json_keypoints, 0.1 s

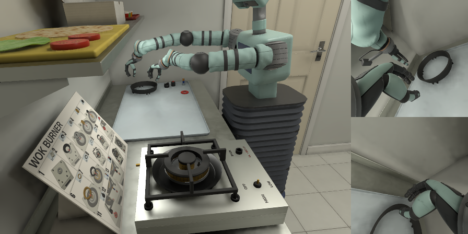R 734 -276 136, 1 1 -100, 82 -57 0, 26, tips 12 20 104, 20 59 105, 6 58 105. L 588 -177 136, 25 -18 -95, -78 55 -31, 26, tips 12 -20 104, 20 -58 106, 6 -59 105. Base. Camera 556 1111 537, -6 -88 -47, -100 9 -4
{"right": {"points": [733.1, -276.8, 256.2, 715.3, -263.1, 136.1, 752.6, -289.2, 136.2], "thumb": [12.2, 20.3, 104.2], "index": [20.1, 58.6, 105.5], "middle": [5.6, 58.3, 105.1]}, "left": {"points": [558.7, -155.2, 250.2, 570.7, -164.3, 129.0, 606.3, -189.2, 143.0], "thumb": [12.4, -20.4, 104.4], "index": [20.2, -58.4, 105.7], "middle": [5.8, -58.7, 105.0]}, "base": [0.0, 0.0, 0.000]}

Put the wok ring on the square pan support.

{"right": {"points": [733.5, -275.3, 256.1, 715.5, -261.9, 136.0, 753.0, -288.1, 136.2], "thumb": [12.3, 20.1, 104.2], "index": [20.1, 59.1, 105.1], "middle": [5.5, 58.4, 105.1]}, "left": {"points": [559.1, -153.7, 250.1, 571.0, -163.1, 128.8, 606.8, -188.1, 142.9], "thumb": [12.5, -20.2, 104.5], "index": [20.3, -58.4, 105.7]}, "base": [-0.1, -44.6, 0.000]}
